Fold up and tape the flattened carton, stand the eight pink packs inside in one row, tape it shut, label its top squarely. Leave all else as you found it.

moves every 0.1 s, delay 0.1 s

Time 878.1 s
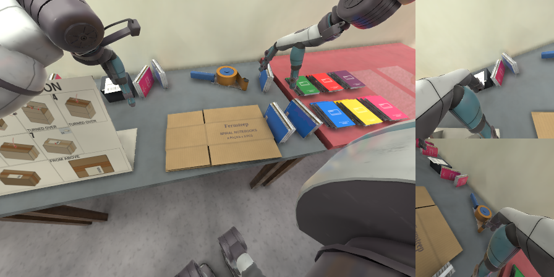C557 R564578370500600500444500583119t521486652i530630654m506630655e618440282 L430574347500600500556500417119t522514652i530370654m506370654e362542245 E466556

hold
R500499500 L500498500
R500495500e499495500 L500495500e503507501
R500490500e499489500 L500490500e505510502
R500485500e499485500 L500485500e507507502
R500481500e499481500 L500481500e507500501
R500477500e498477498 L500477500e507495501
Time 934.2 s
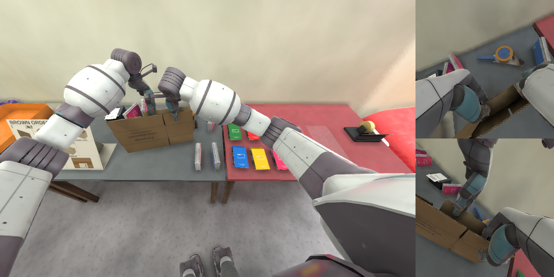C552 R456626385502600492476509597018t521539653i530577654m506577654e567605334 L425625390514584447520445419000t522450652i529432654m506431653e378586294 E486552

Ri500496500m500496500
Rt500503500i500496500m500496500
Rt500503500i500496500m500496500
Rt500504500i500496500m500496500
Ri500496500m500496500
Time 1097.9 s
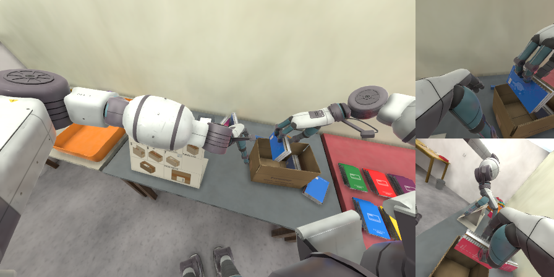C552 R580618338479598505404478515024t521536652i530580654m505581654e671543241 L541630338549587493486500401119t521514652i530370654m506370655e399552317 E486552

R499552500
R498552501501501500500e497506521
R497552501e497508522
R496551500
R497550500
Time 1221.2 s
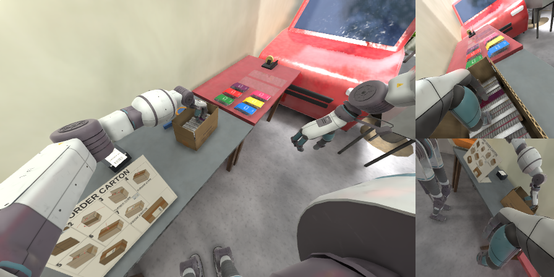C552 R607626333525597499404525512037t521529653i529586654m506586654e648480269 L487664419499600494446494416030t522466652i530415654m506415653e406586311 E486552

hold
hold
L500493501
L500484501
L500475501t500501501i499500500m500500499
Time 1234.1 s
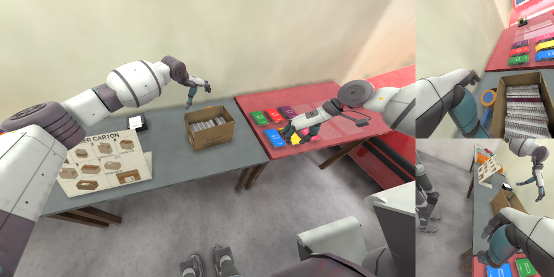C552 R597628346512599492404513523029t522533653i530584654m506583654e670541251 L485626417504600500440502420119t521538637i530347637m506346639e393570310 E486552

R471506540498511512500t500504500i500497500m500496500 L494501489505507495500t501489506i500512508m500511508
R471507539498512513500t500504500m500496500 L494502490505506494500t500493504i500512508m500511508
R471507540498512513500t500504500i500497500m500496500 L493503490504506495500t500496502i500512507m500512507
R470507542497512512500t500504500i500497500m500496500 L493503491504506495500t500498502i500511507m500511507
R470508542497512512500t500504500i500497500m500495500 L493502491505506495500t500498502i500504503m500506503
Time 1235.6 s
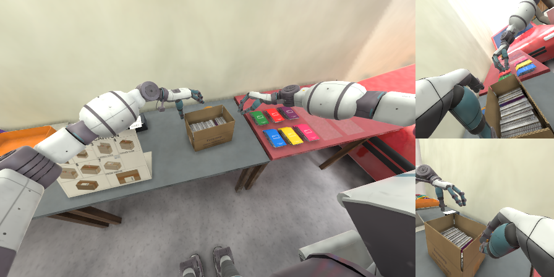C552 R547639408443581490442469576000t522551653i530570655m506565654e646557305 L476629402534592520423539450119t521515652i530371654m506370655e373590288 E486552

R482506523499508507500t500507498i499496498m500498499 L496503494502504497500
R494502509500504503500t501510497i499495497m500497499
Rt502518493i499489495m500494497
Rt502515494i500490496
Rt501507497i500495498m500498499
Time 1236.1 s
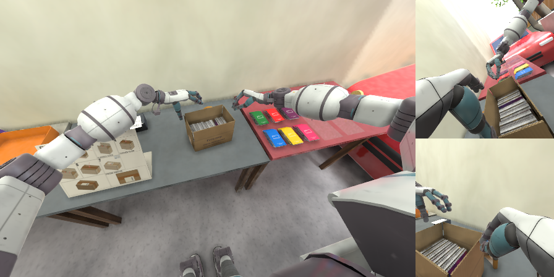C552 R541640417435576494452466581000t521555652i529567654m505563654e640564311 L475629401538590522422544455119t521514652i530371654m506369654e372594285 E486552

Rt501500500i500499500m501501501
R499501501i500499500 L499500501
R499501501t500501499 L499500501
hold
hold
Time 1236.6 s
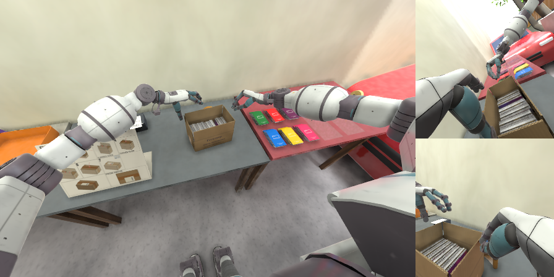C552 R540641417435576494452466581000t521553652i530568655m506563654e640565311 L475629401538590521422544455119t521514652i530371654m506369654e372594285 E486552

hold
hold
R481499487497500496500
R464497473494501491500t500502500e500475507
R458494470494501490500e497470510
R465496473495501491500e494469513
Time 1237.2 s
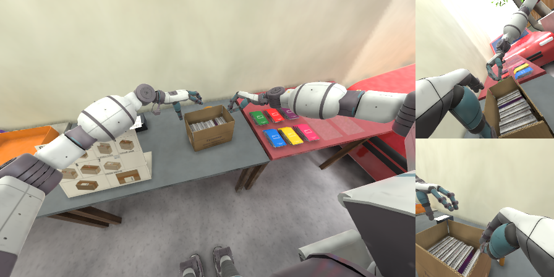C552 R531640410441580490451474583000t521552653i530568655m506563654e640560312 L475629401538590521422544455119t521514652i530371654m506369654e372594285 E486552

R469500477495501492500t500503499i500498499e488468517
R473515480495500493500e481470522
R478523483497500495500e478476523
R492524480e490486511 Lm500501500
R504513476499500499500e504492497
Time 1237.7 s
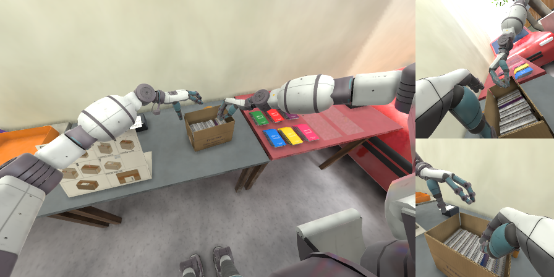C552 R518648397451586485449486585000t521553653i530568654m506563654e633545322 L475630401538590521422543455119t521514652i530371654m506369654e373594284 E486552

R511503473e514493487 L500497500501500500500
R511497472e514491486
R508487480e510483490 L501502498
R504472497e507478493
R509474517501499502500m500499499e508498491 L500499501
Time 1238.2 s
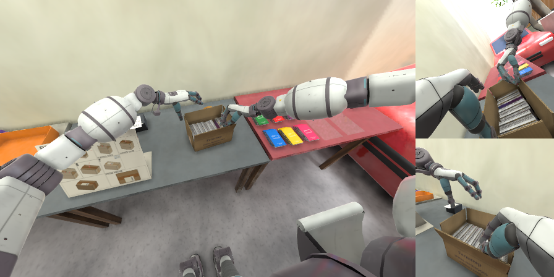C552 R522644387450586485450485585000t521554652i530568655m506564655e637540317 L475629401538590522422544456119t521514652i530371654m506370654e372594285 E486552

R517485531503499505500e511523488 L501502501
R522494537504499507500e510536488 L503500502
R524502535504499507500e506535492
R523505535505499507500e501532496 L502501501
R524506538506500508500e497532499 L501501501
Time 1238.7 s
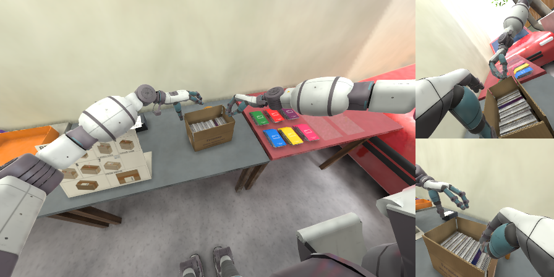C552 R530639403443582489449477583000t521553652i530568654m506564654e641548312 L476630401538590522422544455119t521514652i530371654m506370654e372594285 E486552

R524510538506500508500 L501504501
R518529528504500506500 L501523501
R508543515502500504500 L503539502
R493538502 L512535505e515516503
R481520495 L522518508501501500500e518506511
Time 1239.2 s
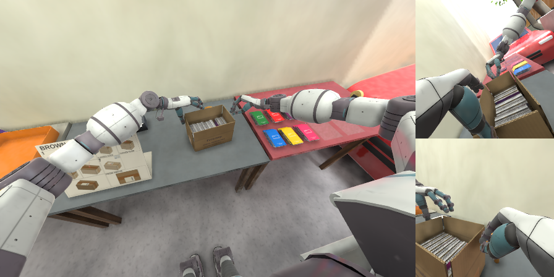C552 R539652417435576493451466581000t521553652i530568654m506564654e636566314 L477641402538590521422544455119t521514652i530371654m506370654e376599284 E486552

R471504493 L529505510501502501500
R468502492 L529508508500503501500
R466507490 L530514508500504500500t500495502
R469513488 L528520509500504500500t502493503
R479516481t501502499i500499500 L523522507500503501500t503490504
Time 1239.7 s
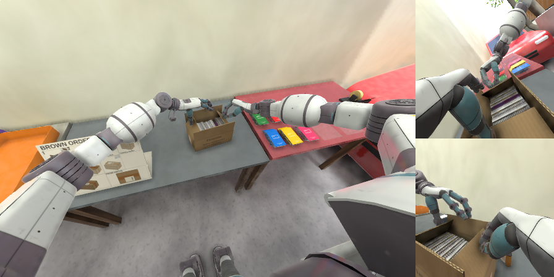C552 R525655414435576494452466581000t520553652i530567654m506564654e632571317 L491646407538590519419543460119t519521649i530371654m506370654e387602292 E486552

R488515474t502509497i500494498m500497499 L517520505499502503500t503489504
R496513474t502512496i499492497m500496499 L513518503497501507500t503487505e513492514
R499510481t501504499i500497499m500498500 L511518503495501510500t502488504e513484519
R502504492t501500500i500499500m500499500 L510516504494500513500t503490503
R504498498t501500500 L508517504492500516500
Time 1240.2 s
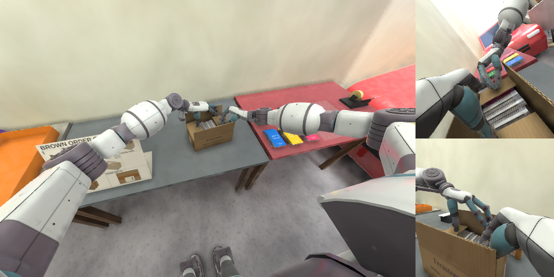C552 R521660404435576495452465580000t521554652i530567654m506564654e634575314 L498656409527595513413530461119t521512652i530371654m506370654e397600300 E486552

R510487503 L507516504492500516500
R517474505t500501499i500499499 L505515503493500515500t501498501
R521462500t500493501i500507501m500507501 L503510501496499510500t500499500
R519454493t500479501i500517501m500519501 L501507500498499506500t499500500
R519451489t500470501i500521500m500531500 Lt499501500m500499501
